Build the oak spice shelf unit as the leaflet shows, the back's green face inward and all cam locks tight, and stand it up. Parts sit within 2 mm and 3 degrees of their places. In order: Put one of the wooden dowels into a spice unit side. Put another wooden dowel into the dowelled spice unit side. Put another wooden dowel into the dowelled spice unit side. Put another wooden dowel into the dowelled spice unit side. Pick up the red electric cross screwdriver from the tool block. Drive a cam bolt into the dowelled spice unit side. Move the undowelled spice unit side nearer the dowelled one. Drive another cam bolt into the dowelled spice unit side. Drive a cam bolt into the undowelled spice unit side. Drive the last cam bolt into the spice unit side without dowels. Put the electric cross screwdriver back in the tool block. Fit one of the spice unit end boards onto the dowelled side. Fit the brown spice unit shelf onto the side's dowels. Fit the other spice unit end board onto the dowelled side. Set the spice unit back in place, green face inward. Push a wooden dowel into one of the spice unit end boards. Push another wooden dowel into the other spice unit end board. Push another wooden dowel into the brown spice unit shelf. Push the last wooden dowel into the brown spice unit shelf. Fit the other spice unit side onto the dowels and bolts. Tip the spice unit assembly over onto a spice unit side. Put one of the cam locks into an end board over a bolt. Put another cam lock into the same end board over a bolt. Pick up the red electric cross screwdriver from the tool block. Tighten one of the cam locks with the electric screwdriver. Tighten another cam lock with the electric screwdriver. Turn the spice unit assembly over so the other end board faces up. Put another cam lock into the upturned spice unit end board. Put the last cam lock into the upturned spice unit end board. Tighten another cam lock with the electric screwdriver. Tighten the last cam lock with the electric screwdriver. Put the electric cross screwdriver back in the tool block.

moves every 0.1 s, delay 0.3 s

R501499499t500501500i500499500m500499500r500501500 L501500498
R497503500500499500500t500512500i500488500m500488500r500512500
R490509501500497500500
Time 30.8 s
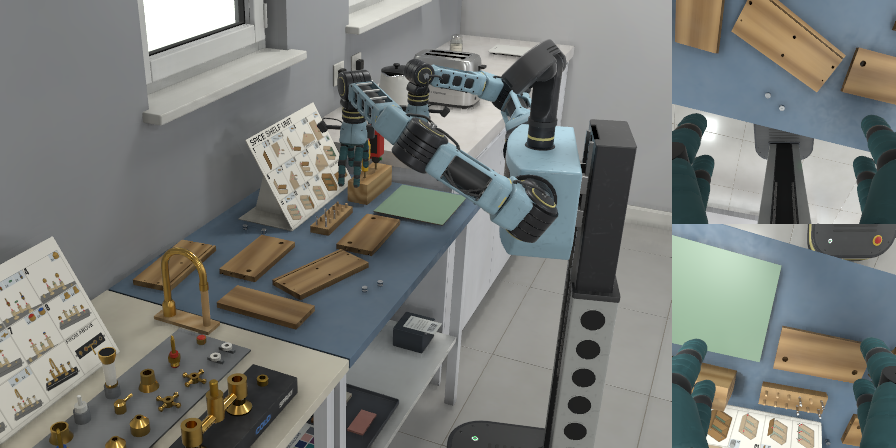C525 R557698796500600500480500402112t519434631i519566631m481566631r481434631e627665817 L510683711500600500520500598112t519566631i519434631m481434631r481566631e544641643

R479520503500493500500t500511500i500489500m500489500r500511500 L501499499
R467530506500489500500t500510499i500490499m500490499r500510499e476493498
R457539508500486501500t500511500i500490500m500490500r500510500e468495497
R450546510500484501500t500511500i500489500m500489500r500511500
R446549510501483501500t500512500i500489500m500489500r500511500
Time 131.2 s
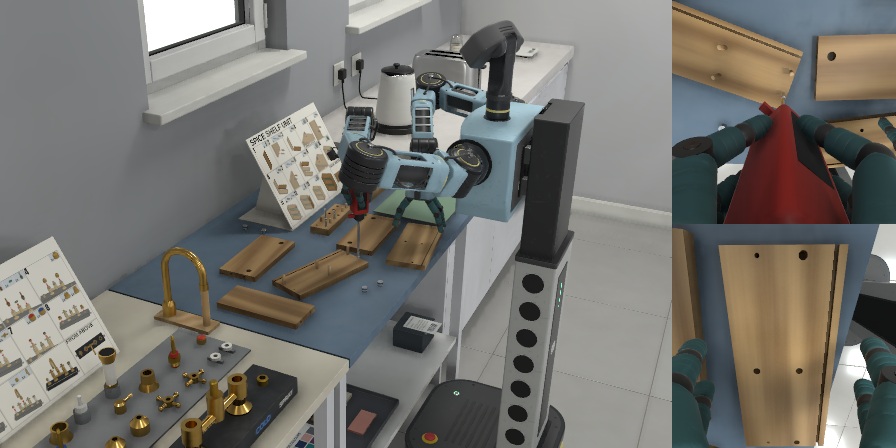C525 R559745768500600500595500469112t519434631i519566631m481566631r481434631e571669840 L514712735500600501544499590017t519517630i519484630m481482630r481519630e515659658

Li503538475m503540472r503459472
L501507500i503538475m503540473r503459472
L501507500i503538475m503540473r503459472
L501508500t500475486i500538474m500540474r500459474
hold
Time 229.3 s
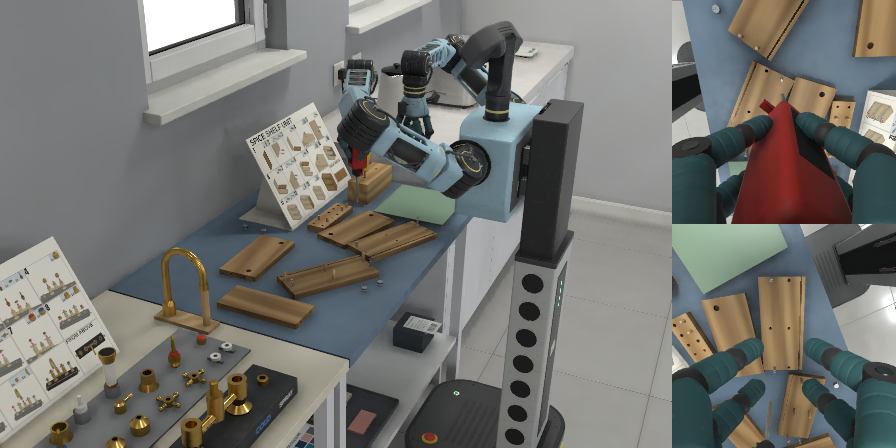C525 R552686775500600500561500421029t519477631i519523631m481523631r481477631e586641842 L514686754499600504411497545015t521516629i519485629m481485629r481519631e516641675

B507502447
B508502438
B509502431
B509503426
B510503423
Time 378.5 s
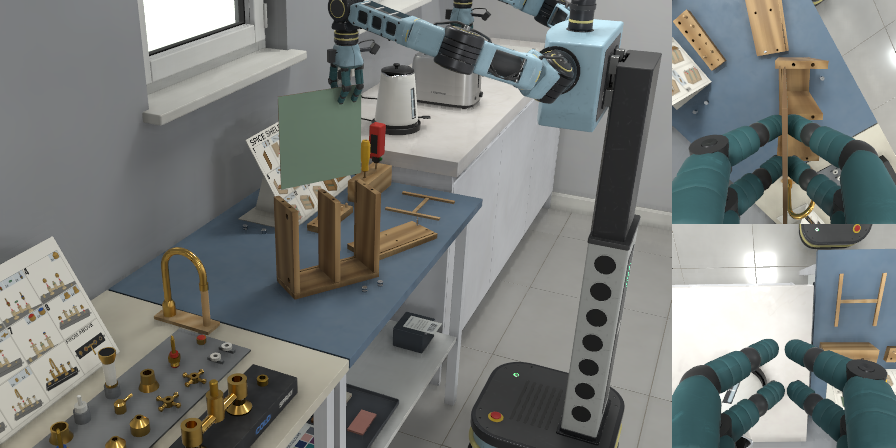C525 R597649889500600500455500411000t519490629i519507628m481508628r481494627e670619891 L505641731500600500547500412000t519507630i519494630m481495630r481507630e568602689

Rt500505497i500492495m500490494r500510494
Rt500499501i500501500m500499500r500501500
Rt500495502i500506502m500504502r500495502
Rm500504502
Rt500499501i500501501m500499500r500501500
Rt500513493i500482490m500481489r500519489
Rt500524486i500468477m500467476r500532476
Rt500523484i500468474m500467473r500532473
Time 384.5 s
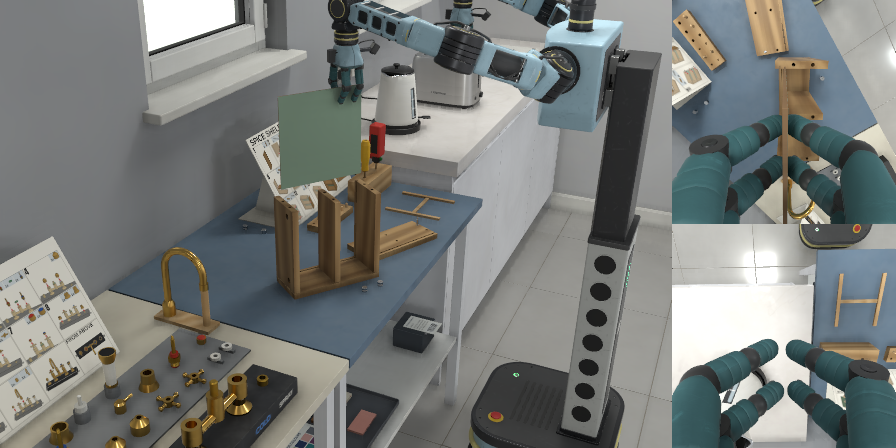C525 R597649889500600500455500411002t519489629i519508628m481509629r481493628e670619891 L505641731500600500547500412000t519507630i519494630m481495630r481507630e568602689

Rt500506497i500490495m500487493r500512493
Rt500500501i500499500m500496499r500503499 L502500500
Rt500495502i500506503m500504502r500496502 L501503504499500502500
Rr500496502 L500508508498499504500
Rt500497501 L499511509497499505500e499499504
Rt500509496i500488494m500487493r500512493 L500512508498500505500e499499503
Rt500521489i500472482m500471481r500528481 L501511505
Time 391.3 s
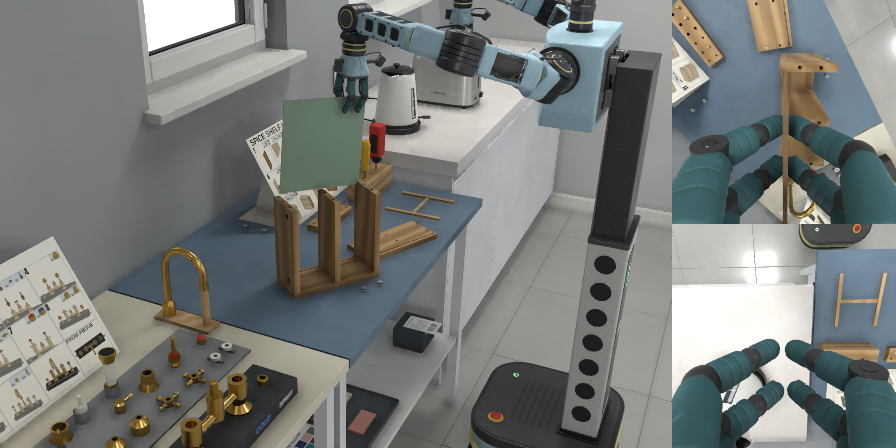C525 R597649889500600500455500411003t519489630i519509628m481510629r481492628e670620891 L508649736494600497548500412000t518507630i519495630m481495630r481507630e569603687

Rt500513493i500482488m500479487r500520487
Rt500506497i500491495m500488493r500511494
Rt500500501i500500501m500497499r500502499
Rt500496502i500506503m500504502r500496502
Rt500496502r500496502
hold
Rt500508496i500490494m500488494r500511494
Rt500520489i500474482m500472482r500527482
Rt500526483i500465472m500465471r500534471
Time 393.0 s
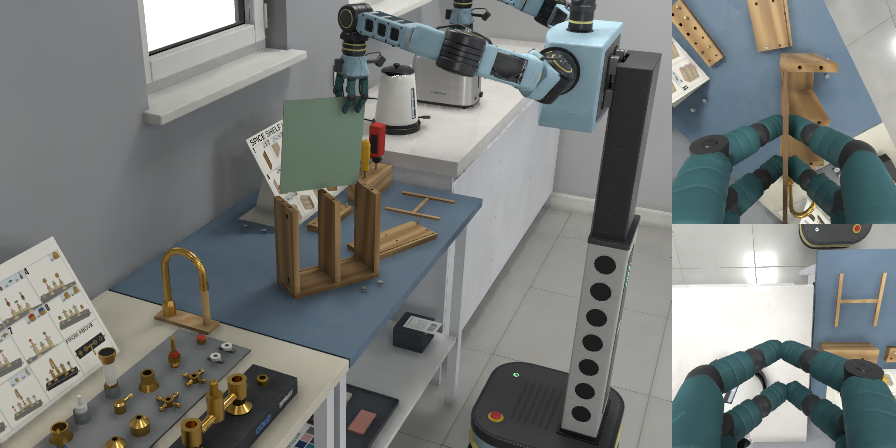C525 R597649889500600500455500411000t519492629i519505627m481508628r481496627e670620891 L508649736494600497548500412000t519507630i519495630m481495630r481507630e569603687

Rt500521489i500472481m500471481r500528481
Rt500526484i500465473m500465472r500534472
Rt500518489i500474481m500473480r500526480
Rt500512494i500483489m500481488r500518488
Rt500506497i500492495m500490494r500510494
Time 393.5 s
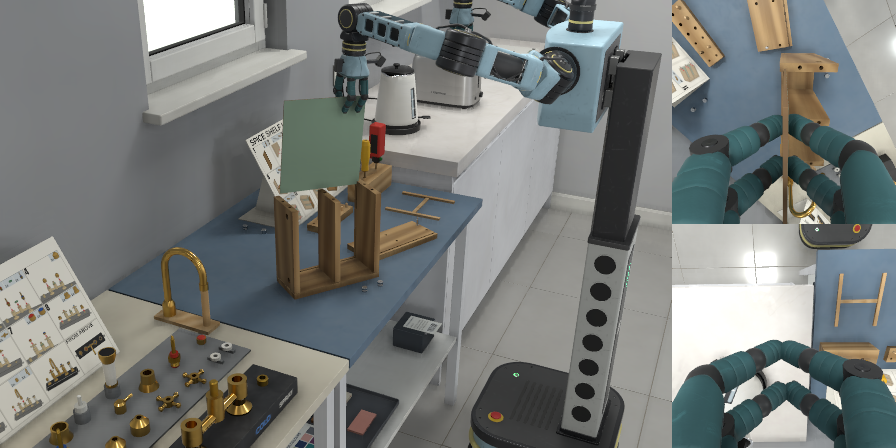C525 R597649889500600500455500411000t519494628i519503626m481506628r481497626e670620891 L508649736494600497548500412000t519507630i519495630m481495630r481507630e569603687

Rt500499500i500501500m500499499r500500499
Rt500495502i500506502m500504502r500495502
Ri500505502
Rt500501500i500499499m500498499r500502499
Rt500514493i500481489m500480488r500520488
Rt500525484i500467475m500466474r500533474
Ri500469475m500467473r500532473
Rt500516490i500478484m500475482r500524482
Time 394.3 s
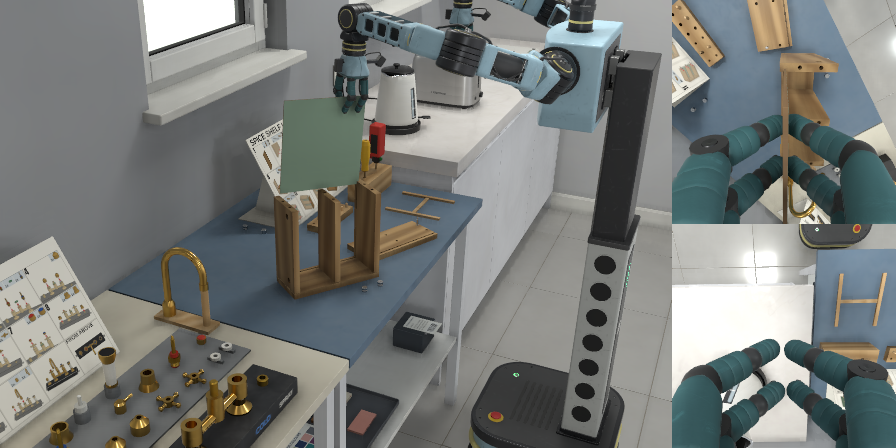C525 R597649889500600500455500411000t519491629i519507627m481509628r481494627e670620891 L508649736494600497548500412000t519507630i519495630m481495630r481507630e569603687

Rt500510495i500486491m500483489r500516490
Rt500503498i500495497m500492495r500507496
Rt500497502i500504502m500501501r500498502
Rt500495502i500507503m500504502r500495503
hold
Rt500503499i500496499m500495498r500504498
Rt500516492i500478487m500478486r500521486
Rt500526484i500466474m500465473r500534472
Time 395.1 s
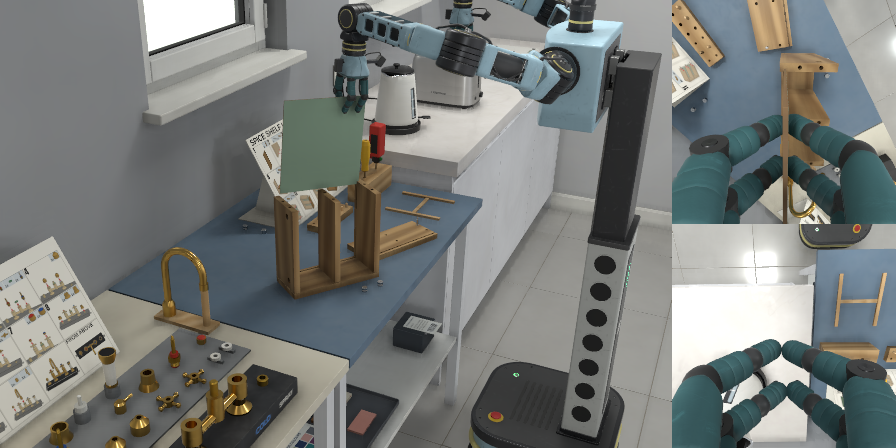C525 R597649889500600500455500411002t519490629i519507627m481510629r481494628e670620891 L508649736494600497548500412000t519507630i519495630m481495630r481507630e569603687

Rt500521487i500472478m500470477r500529476
Rt500514492i500480487m500478486r500521485
Rt500508496i500489493m500486492r500513492
Rt500501500i500498499m500495498r500504498
Rt500495502i500507503m500505502r500495502
Rm500504502
hold
Rt500507497i500491496m500490496r500509496
Rt500519490i500474484m500474484r500526484
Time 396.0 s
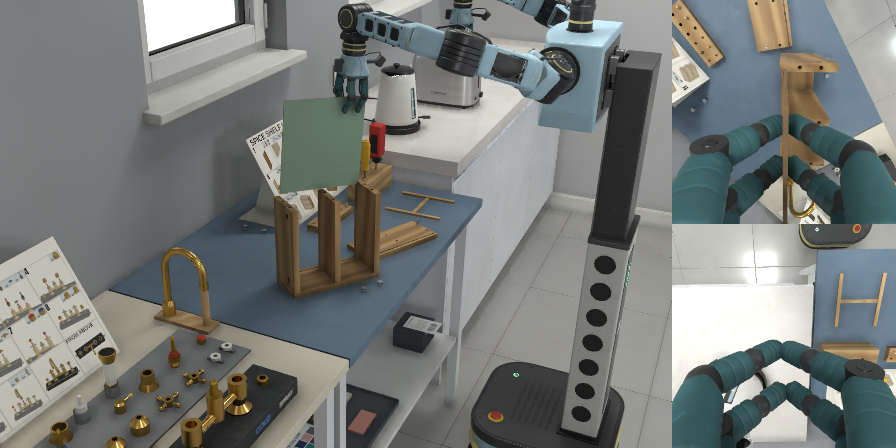C525 R597649889500600500455500411000t519492629i519505626m481508628r481495627e670620891 L508649736494600497548500412000t519507630i519495630m481495630r481507630e569603687

Rt500526484i500465473m500464472r500535472
Rt500519488i500473480m500471478r500529478 L501500499501500499500
Rt500513493i500481488m500478486r500520487 L501502499
Rt500507497i500490494m500487493r500512493 L500504499501501499500
Rt500500501i500499500m500496499r500503499 L500505499
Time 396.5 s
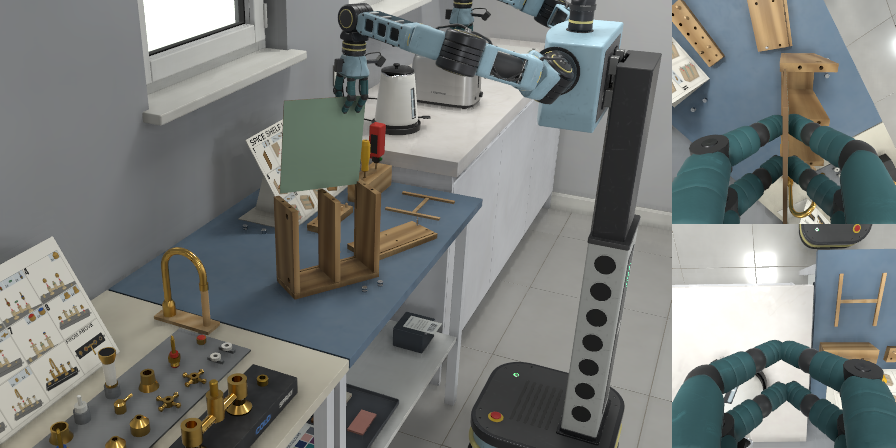C525 R597649889500600500455500411000t519494628i519503626m481507627r481497626e670620891 L508649736494600497548500412000t519507630i519495630m481495630r481507630e569603687

Rt500495502i500506503m500504502r500496502 L500506498500501499500
Rr500496502 L500506498
Rt500498501i500503501m500501500r500498501 L500504499501500499500
Rt500512494i500484490m500482489r500517490
Rt500523486i500469477m500468476r500531476
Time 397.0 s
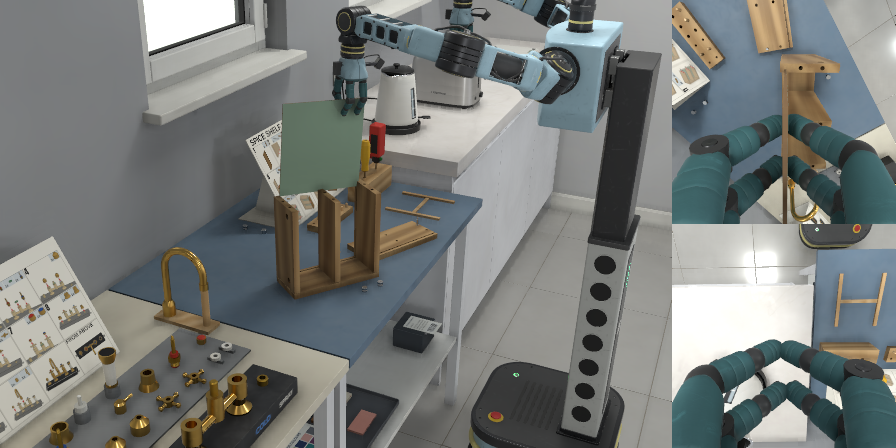C525 R597649889500600500455500411000t519491629i519505627m481508629r481495628e670620891 L507651735495600498547500412000t519507630i519495630m481495630r481507630e569604687

Rt500524484i500468474m500467473r500533472
Rt500518488i500475481m500472479r500527478
Rt500512493i500483488m500480487r500520486
Rt500506497i500491494m500488493r500511493
Rt500499501i500500501m500498499r500502499
Rt500495502i500507503m500505502r500495502
Rt500495502m500504502
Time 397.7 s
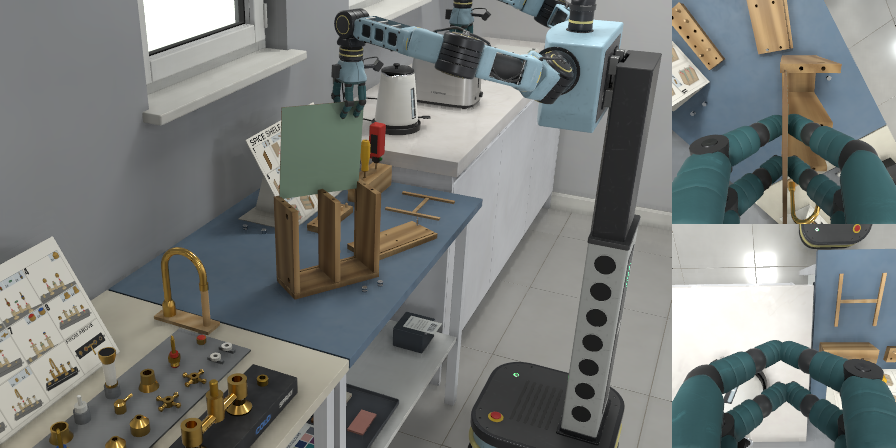C525 R597649889500600500455500411000t519493627i519503625m481507627r481496627e670620891 L507652735496600498547501412000t519507630i519495630m481495630r481507630e568604687

Rt500499500i500502500m500499500r500501500
Rt500513494i500483490m500481489r500518489
Rt500524486i500468477m500467476r500532476 L500502498500500499500
Rt500523485i500469475m500467473r500532473 L498506497500500498500
Rt500517490i500477483m500474481r500526481 L496509496501500498500
Rt500511494i500485490m500482488r500518488 L496511496501500498500
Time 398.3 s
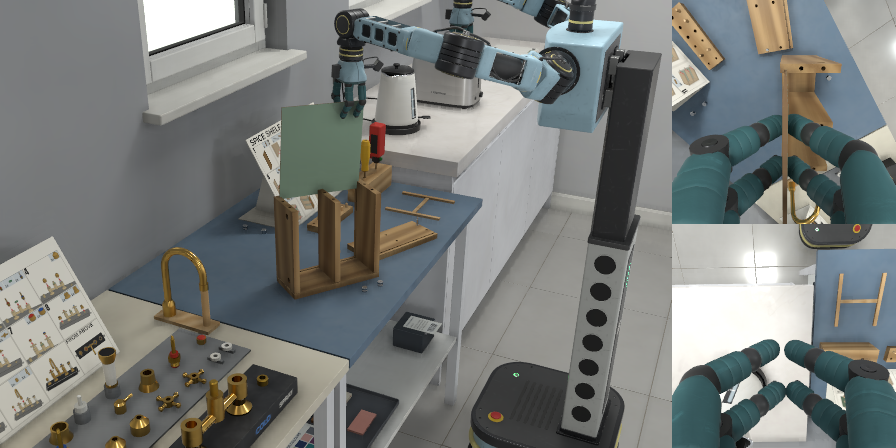C525 R597649889500600500455500411000t519492628i519506626m481507627r481495627e670620891 L507652735496600498547501412000t519507630i519495630m481495630r481507630e568604687

Rt500504498i500493497m500490495r500509495 L496512497501500498500
Rt500498501i500502501m500499500r500500501 L497514497
Rt500495503i500507504m500504503r500495503 L499521498501500499500
Rt500495502i500507503m500504502r500496502 L500529499
Rt500501500i500501500m500498499r500502499 L501536499
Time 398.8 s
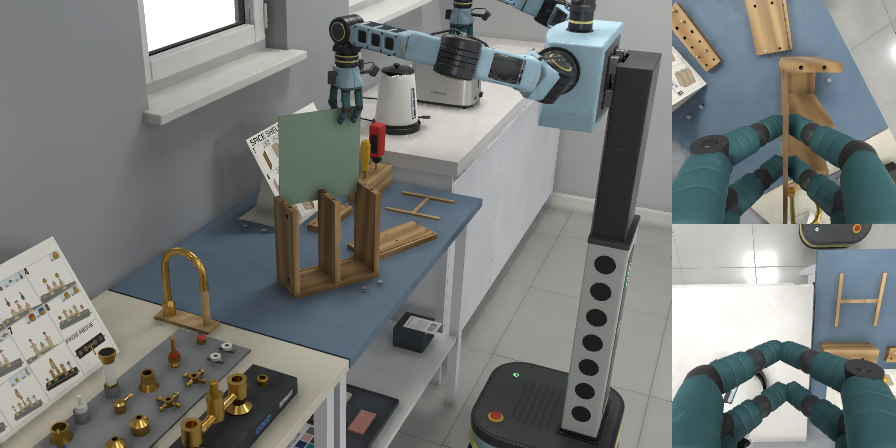C525 R597649889500600500455500411000t519493628i519503625m481507627r481496626e670620891 L505656734499600499547500412000t519507630i519495630m481495630r481507630e567606688

Rt500514492i500481488m500480487r500520487 L501540499
Rt500525484i500467475m500466474r500533473 L501542499
Rt500522485i500469476m500468474r500532473 L501542499
Rt500516490i500477483m500474481r500526480 L502542499e496511503
Rt500510495i500485491m500482489r500518489 L502542499e496511504
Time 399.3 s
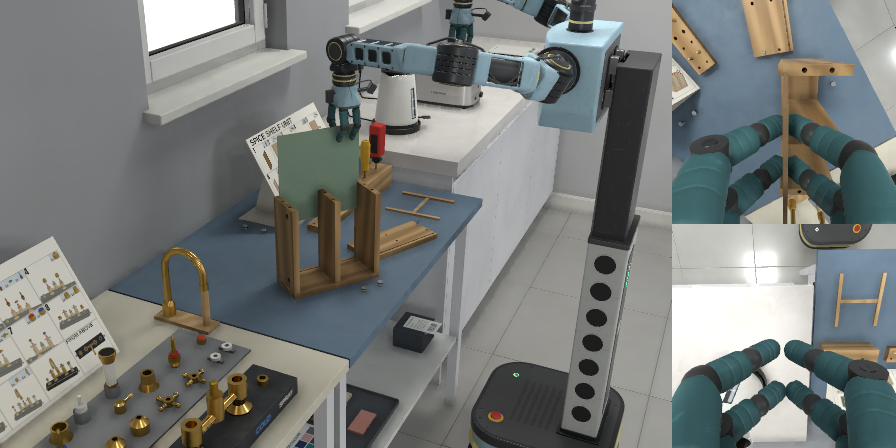C525 R597649889500600500455500411000t519492628i519505626m481507627r481495627e670620891 L504669734500600500547500412000t519507630i519495630m481495630r481507630e566610688

Rt500504499i500494497m500491495r500509495 L502542500e495512506
Rt500497501i500503501m500500501r500500501 L502542499e495513507
Rt500494503i500508504m500505503r500495503 L501540499
Ri500507503m500504502r500496502 L501537499
Rt500502500i500499500m500497498r500502498 L501529500
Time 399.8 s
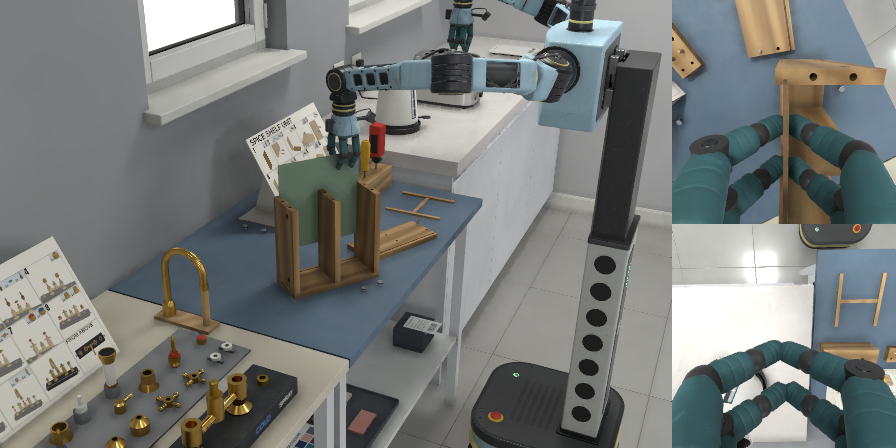C525 R597649889500600500455500411000t519493628i519503625m481507627r481496627e670619891 L504688733500600500547500412000t519507630i519495630m481495630r481507630e565616688

Rt500516492i500479488m500479487r500520487 L502520500
Rt500526484i500466475m500466474r500533474 L502511499
Rt500523485i500469475m500468474r500532473
Rt500517490i500476483m500474482r500526481
Rt500511494i500484490m500482488r500518488
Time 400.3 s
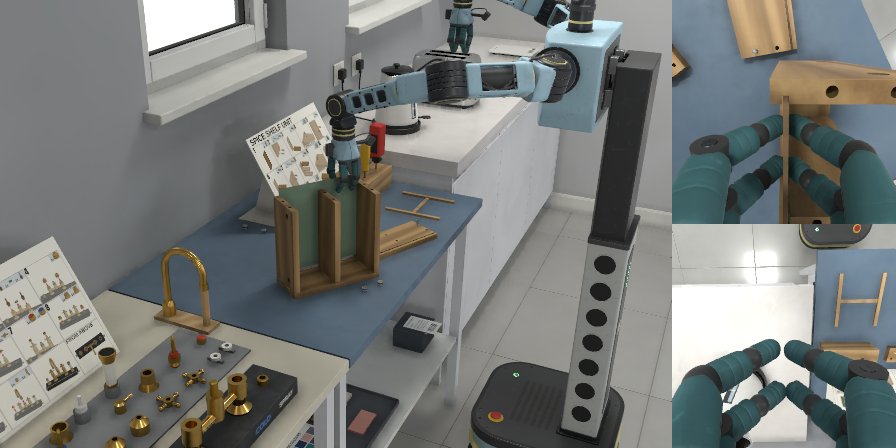C525 R597649889500600500455500411000t519493628i519505626m481507627r481495627e670620891 L504703734500600500547500412000t519507630i519495630m481495630r481507630e563621691

Rt500505498i500493496m500490495r500509495
Rt500498501i500502501m500499500r500500501
Rt500495502i500507503m500504502r500495502
Rt500495502i500507503m500504502r500496502
Rt500501499i500498499m500496498r500504498
Rt500515492i500480488m500479487r500521487
Rt500525484i500466474m500466474r500534473
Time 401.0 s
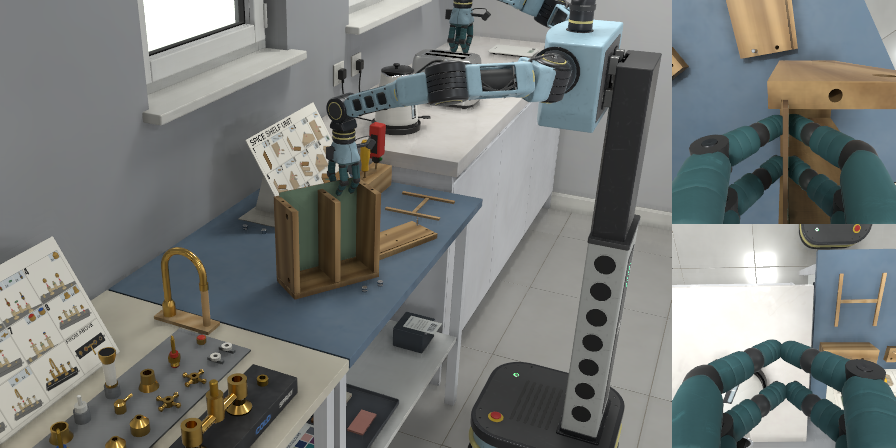C525 R597649889500600500455500411000t519491629i519506626m481508628r481494628e670620891 L504704733500600500547500412000t519507630i519495630m481495630r481507630e563621691

Rm500468474r500532473
Rt500516490i500478484m500475482r500525481 L501499500
Rt500510495i500486491m500483489r500517489 L501501500
Rt500504499i500495497m500491496r500508495 L501503500
Rt500497502i500504502m500501501r500499501 L501504500499500501500t499474484r500459458
Rt500494503i500508504m500504503r500495503 L501505500
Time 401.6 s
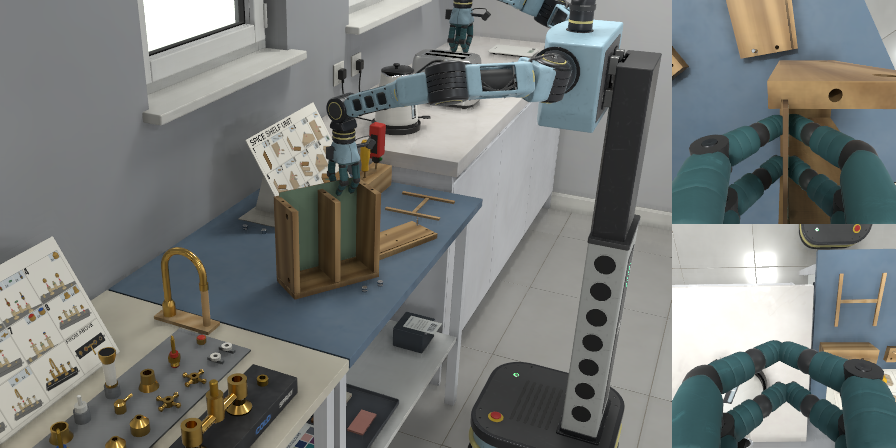C525 R597649889500600500455500411000t519493627i519503625m481506627r481497626e670620891 L504704733500600500547500412000t519507630i519495630m481495630r481507630e563621691

Rt500495502i500507503m500504502r500496502 L502505499
Rt500502500i500498500m500497499r500503499 L502504499
Rt500516492i500479488m500479487r500521487
Rt500526484i500466475m500466474r500533473
Rt500523484i500469475m500468473r500532472
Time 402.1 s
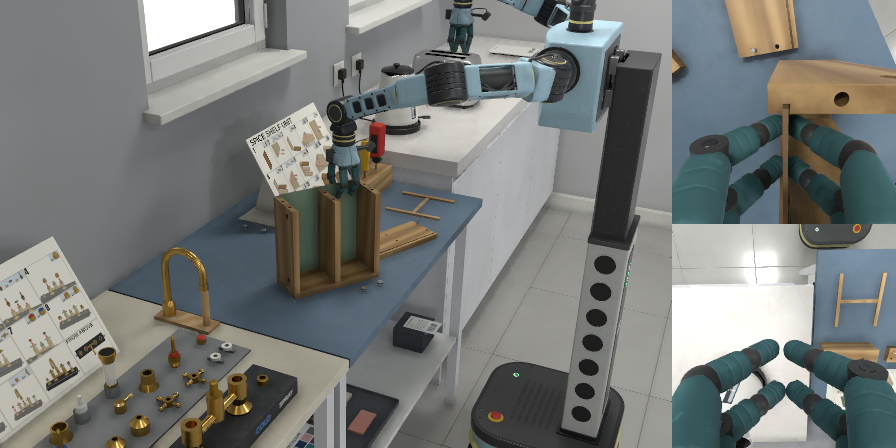C525 R597649889500600500455500411005t519488630i519509628m481510629r481493629e670620891 L504706734499600500547500412000t519507630i519495630m481495630r481507630e563622692

Rt500517489i500476482m500474480r500526480
Rt500511494i500484490m500482488r500518488
Rt500504498i500493496m500491495r500509495
Rt500498501i500502501m500499500r500499500
Rt500495502i500507503m500504502r500495502
Ri500507503r500496502
Rt500502499i500499499m500496498r500504498
Rt500515492i500480488m500479487r500522487
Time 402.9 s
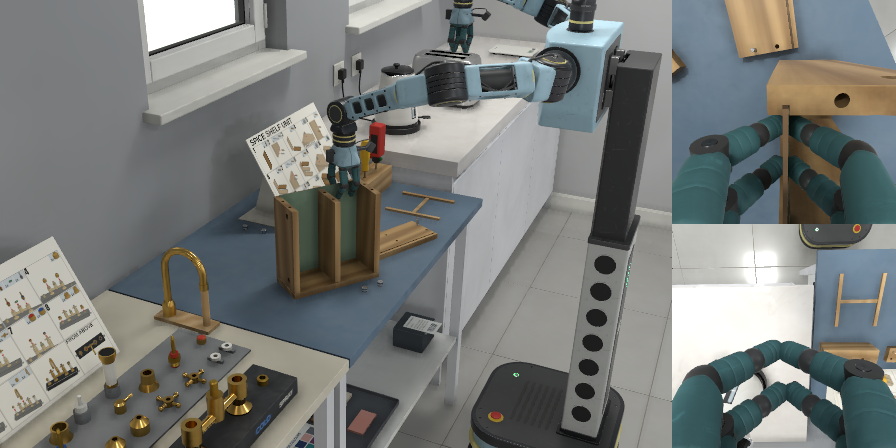C525 R598649889500600500455500411000t519492628i519504626m481507627r481496627e670620891 L504706734499600500547500412000t518507630i519495630m481495630r481507630e563622692

Rt500525484i500466474m500466474r500534473
Rt500521486i500471476
Rt500515492i500479485m500476483r500523483
Rt500508496i500487492m500484490r500515490
Rt500502499i500496498m500493496r500506496
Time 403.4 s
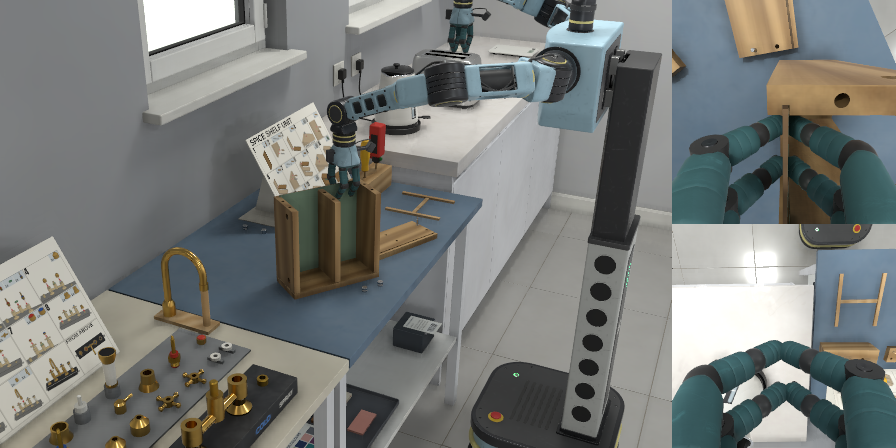C525 R598649889500600500455500411000t519494627i519503625m481506627r481497626e670620891 L504706734499600500547500412000t518507630i519495630m481495630r481507630e563622692

Rt500496503i500506503m500502502r500497502
Rt500495503i500508504m500504503r500495503
Rm500504502r500496502
Rt500506498i500493497m500491496r500509496
Rt500518490i500475484m500474484r500526483
Rt500526483i500464472m500464472r500536471
Rt500521485i500471476m500468474r500532473
Rt500515491i500478485m500475482r500524482
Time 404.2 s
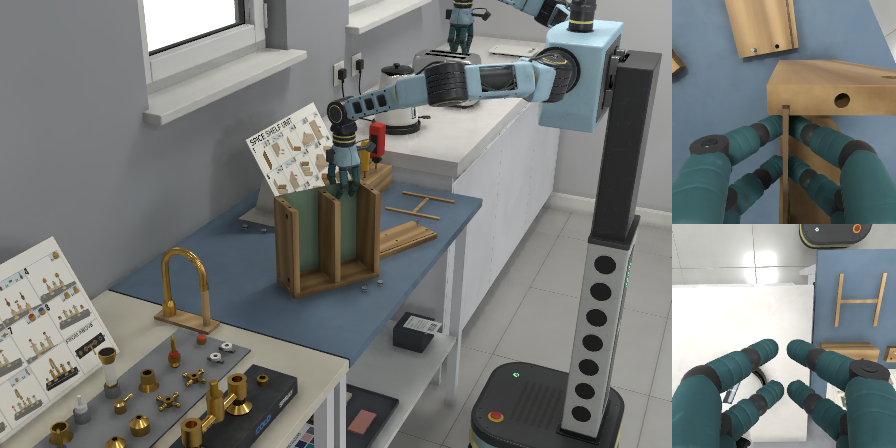C525 R598649889500600500455500411003t519489630i519509628m481509629r481493628e670620891 L504706734499600500547500412000t518507630i519495630m481495630r481507630e563622692

Rt500508496i500487492m500483490r500516490
Rt500502499i500495498m500492496r500507496
Rt500496502i500505503m500502501r500498501
Rt500495502i500507503m500504501r500496501
hold
Rt500506498i500493497m500492496r500508496
Rt500518490i500475484m500476484r500524483
Rt500526483i500465473m500465473r500534472
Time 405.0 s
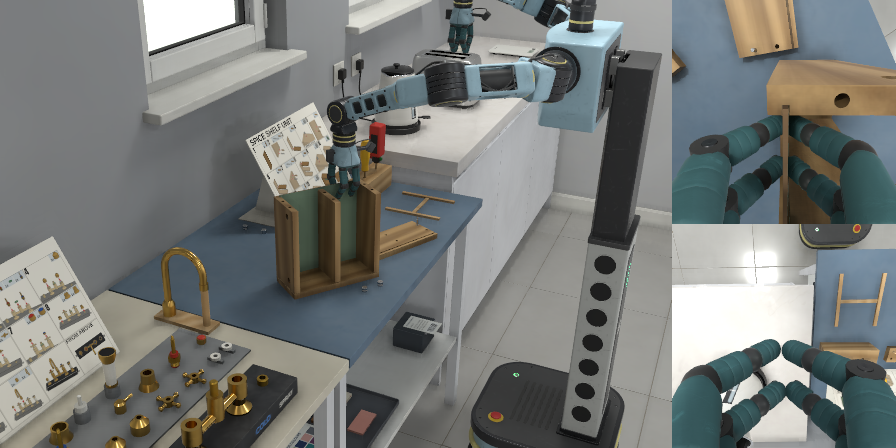C525 R598649889500600500455500411002t519489629i519508628m481509628r481493628e670620891 L504706734499600500547500412000t518507630i519495630m481495630r481507630e563622692

Rt500519488i500474480m500472479r500528478
Rt500512493i500482488m500480487r500520487
Rt500506498i500490495m500488494r500511494
Rt500500501i500499500m500498499r500502499
Rt500495502i500507503m500505502r500495502
Rt500496502r500496502
Rt500497501m500503502
Rt500511495i500485492m500484492r500516492
Rt500523487i500470479m500469479r500531478
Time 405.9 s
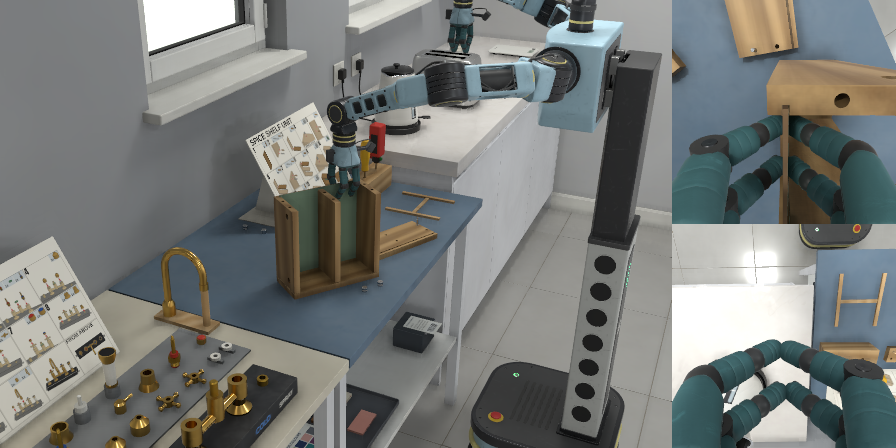C525 R598649889500600500455500411000t519491629i519505627m481508627r481495627e670620891 L504706734499600500547500412000t518507630i519495630m481495630r481507630e563622692

Rt500525483i500466473m500466472r500534472
Rt500519488i500473480m500471478r500528478
Rt500513493i500481488m500479486r500520486
Rt500507496i500490494m500487492r500512492
Rt500501500i500498499m500496498r500503498
Rt500495502i500507503m500505502r500495502
Rm500504502
hold
Rt500508497i500490495m500488495r500511495
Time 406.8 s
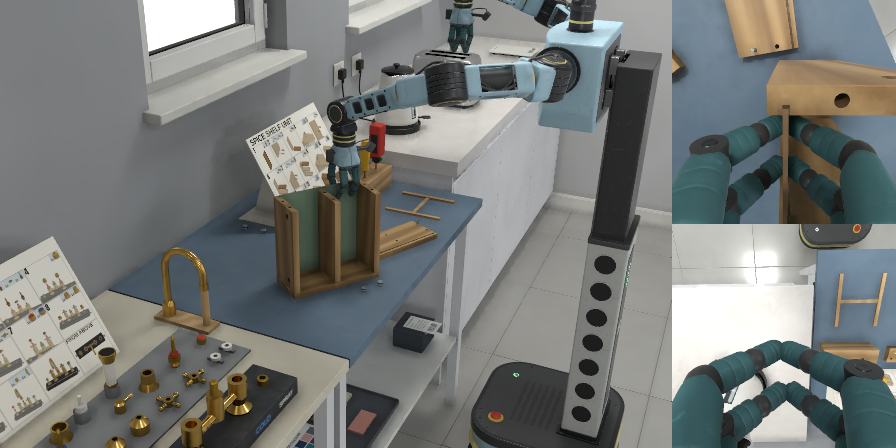C525 R598649889500600500455500411000t519493628i519504626m481507627r481496627e670620891 L504706734499600500547500412000t518507630i519495630m481495630r481507630e563622692

Rt500519489i500473483m500472482r500527482
Rt500526484i500465473m500464472r500535472
Rt500519488i500473480m500470478r500529477
Rt500513493i500481488m500478486r500522486
Rt500507497i500489494m500487492r500513492
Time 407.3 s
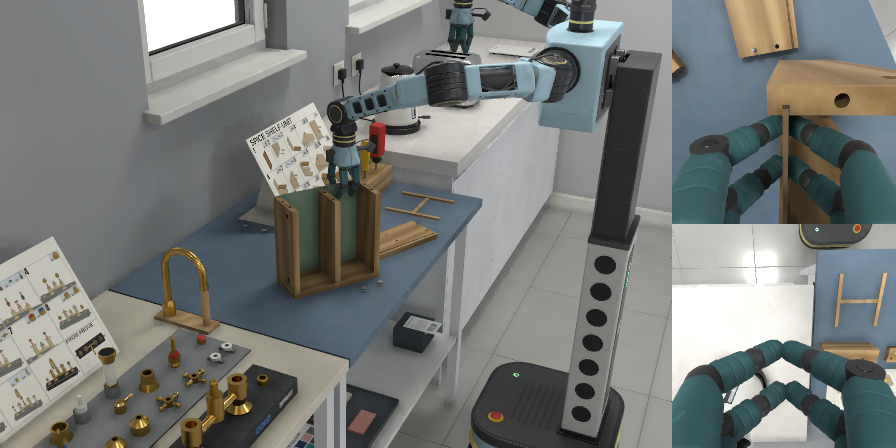C525 R598649889500600500455500411000t519493628i519504626m481507627r481496627e670620891 L504706734499600500547500412000t518507630i519495630m481495630r481507630e563622692

Rt500501500i500498499m500496498r500504498
Rt500495502i500506503m500504502r500496502
Rm500504502r500496502
Ri500505502
Rt500511495i500486492m500484491r500516491
Rt500522487i500470479m500469478r500530478
Rt500525484i500466473m500466472r500533472
Rt500518489i500475482m500473480r500526480
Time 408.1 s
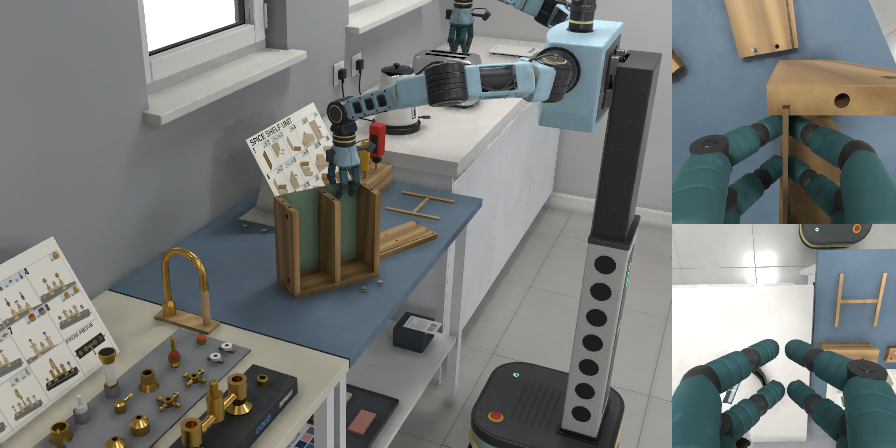C525 R598649889500600500455500411003t519489630i519509628m481510629r481493629e670620891 L504706734499600500547500412000t518507630i519495630m481495630r481507630e563622692

Rt500511494i500483489m500481488r500518488
Rt500505498i500492496m500490495r500510495
Rt500499501i500501501m500499500r500501500
Rt500495502i500506503m500504502r500495502
Rt500496502
Rt500498501i500502501m500501500r500499500
Rt500512494i500484490m500483490r500517490
Rt500523486i500469477m500468477r500532477
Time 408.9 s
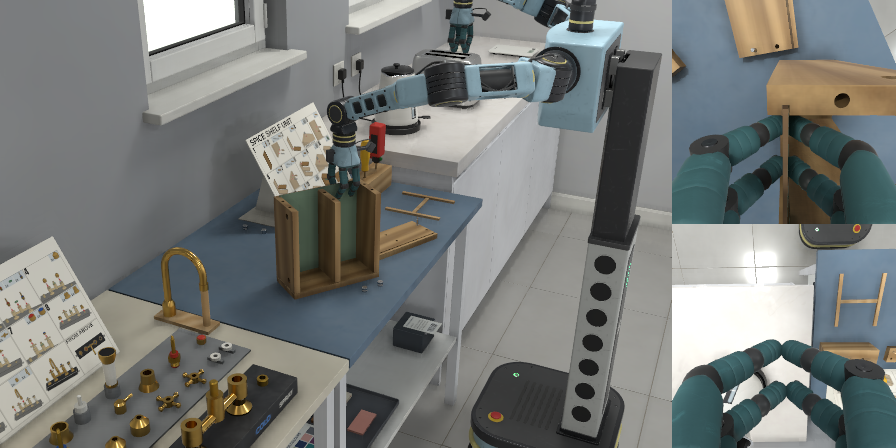C525 R598649889500600500455500411000t519490629i519507628m481509628r481494628e670620891 L504706734499600500547500412000t518507630i519495630m481495630r481507630e563622692

Rt500524484i500468474m500467473r500533473
Rt500518489i500475481m500472480r500527479
Rt500512494i500483489m500480487r500519487
Rt500506497i500491495m500488493r500511493
Rt500499501i500500501m500498499r500502499
Rt500495502i500507503m500505502r500495502
Rt500495502m500504502
hold
Rt500510496i500487493m500485493r500514493
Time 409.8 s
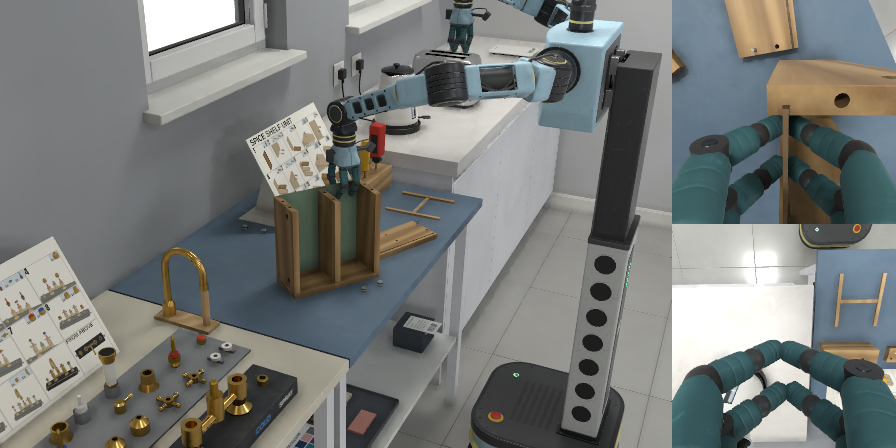C525 R598649889500600500455500411000t519492628i519504626m481508627r481495627e670620891 L504706734499600500547500412000t518507630i519495630m481495630r481507630e563622692

Rt500522488i500471481m500470480r500529480
Rt500526483i500466473m500466472r500534472
Rt500521486i500472478m500470476r500530475
Rt500515492i500480486m500477484r500523484
Rt500509496i500488493m500485491r500515491
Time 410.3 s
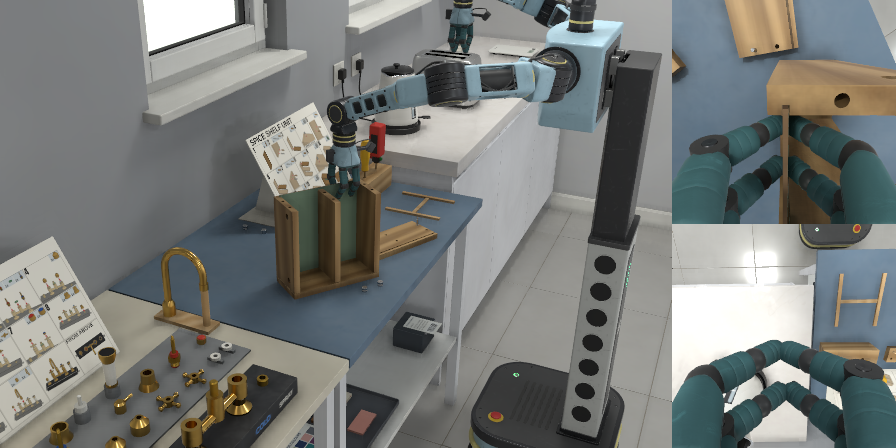C525 R598649889500600500455500411000t519494628i519503625m481506627r481497627e670620891 L504706734499600500547500412000t518507630i519495630m481495630r481507630e563622692

Rt500502499i500496498m500494497r500506497
Rt500496502i500506503m500503502r500496502
Rt500495502i500507503m500504502r500495502
hold
Rt500507497i500491496m500489495r500511495
Rt500520489i500474483m500473482r500527482
Rt500526483i500465472m500465472r500535471
Rt500519488i500473479m500470478r500529477
Rt500513493i500481488m500478486r500521486
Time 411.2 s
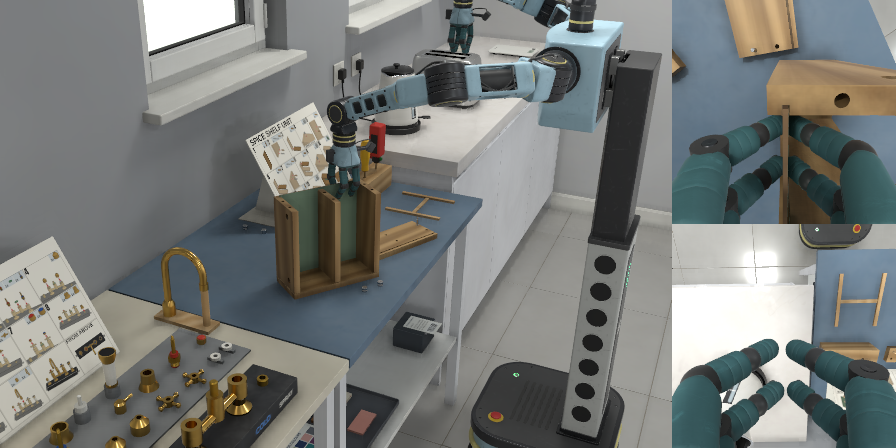C525 R598649889500600500455500411002t519490630i519508628m481509628r481494628e670620891 L504706734499600500547500412000t518507630i519495630m481495630r481507630e563622692

Rt500507496i500490494m500487492r500513492
Rt500501500i500498499m500496498r500504498
Rt500495502i500506503m500504502r500496502 L501499499
Rt500495502i500506503r500496502
hold
Rt500500501i500501501m500500501r500500501
Rt500507498i500492497m500491497r500508497 Lt501480488i499525485m499528481r499465471
Rt500518491i500476486m500475486r500524485 Lt500493497i500509496m500510495r500486493
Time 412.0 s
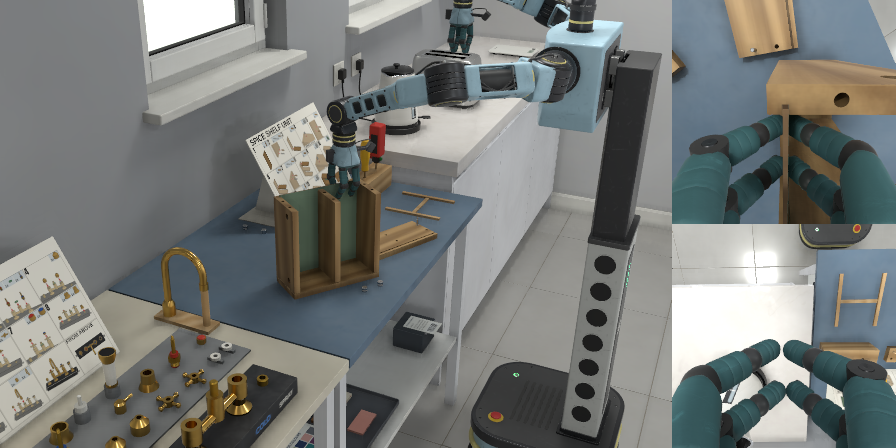C525 R597649889500600500455500411003t519489629i519508628m481510629r481493628e670620891 L504706733499600500547500412000t518507630i519495630m481495630r481507630e563622692

Rt500526484i500465474m500465473r500535472 Lt500501500i500499500m500499500r500501500
Rt500521487i500471478m500469476r500531475 L501500500500500500500t499503500i500497500m500497500r500503500
Rt500515492i500479486m500477484r500523484 Lt500505500i500495500m500495500r500505500
Rt500508496i500488493m500485491r500515491 Lt500507500i500492500m500491500r500508500
Rt500502499i500497498m500494497r500506497
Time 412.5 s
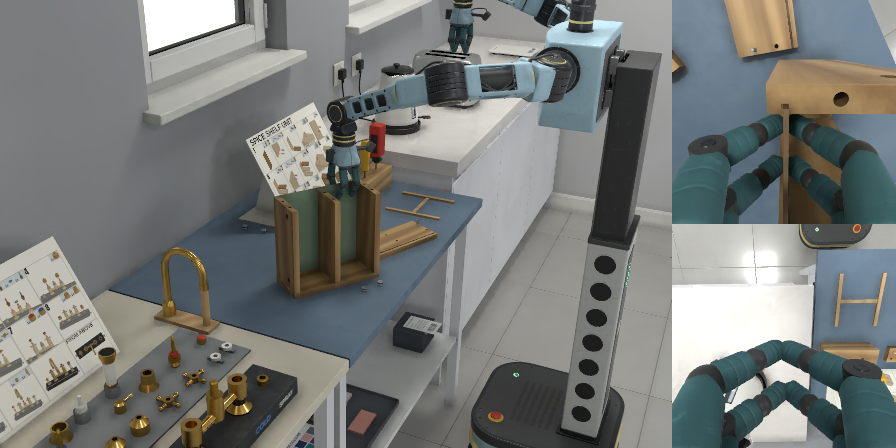C525 R597649889500600500455500411000t519494628i519503626m481506628r481497628e670620891 L504706733499600500547500412000t519509631i519493630m481493631r481509631e563622692

Rt500496502i500506502m500504501r500496501 Li500495501r500503500
Rt500496502 L502498499
Rr500497501 L502494499
Rt500509495i500487493m500485492r500514492 L502489499
Rt500521487i500471480m500470479r500529479 L501479500
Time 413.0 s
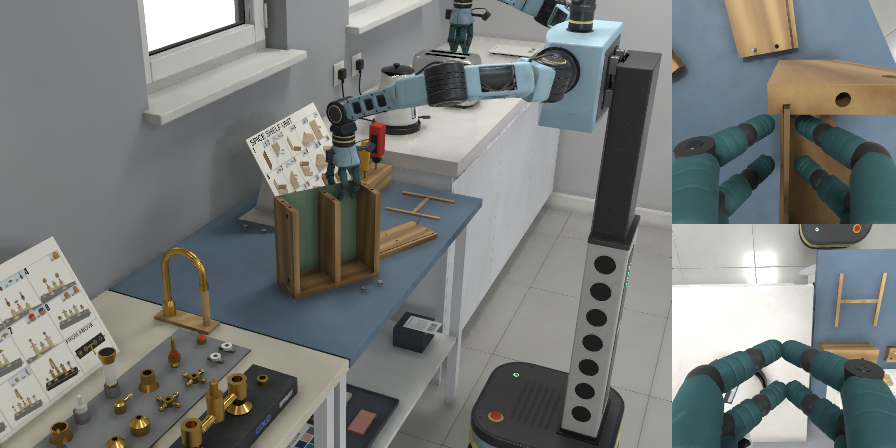C525 R597649889500600500455500411000t519491629i519506627m481509629r481494628e670620891 L504706734500600500547500412015t519516631i519485630m481484631r481516631e562622692

Rt500525483i500466473m500466472r500534471 L501469500
Rt500518490i500475483m500474481r500526481 L501463500
Rt500511494i500484490m500482488r500518488 L501463500
Rt500505498i500492496m500491495r500509495 L501469499
Rt500499501i500502501m500500501r500500501 L502478499
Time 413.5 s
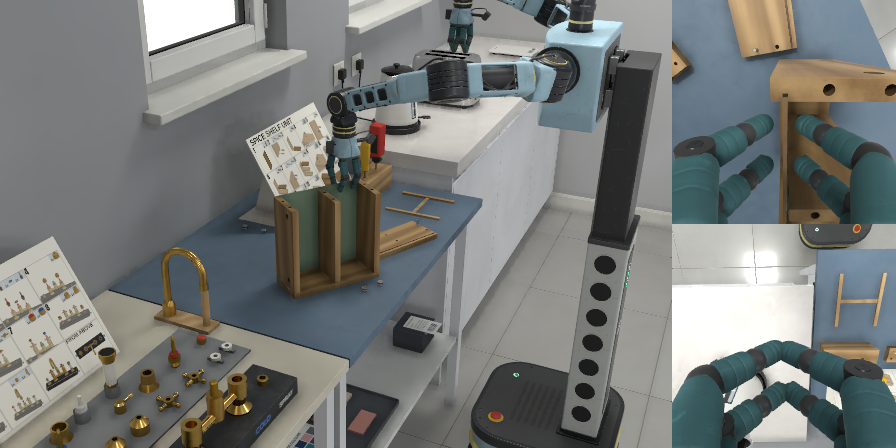C525 R597649889500600500455500411000t519494627i519503626m481506627r481496627e670620891 L504699734499600500547500412016t519516631i519484631m481484631r481516631e563620690

Rt500496502i500506503m500504502r500496502 L502487499
Rt500496502m500504502r500496502
hold
Rt500510495i500486493m500485492r500515492 L501499500
Rt500522487i500471480m500470479r500530479
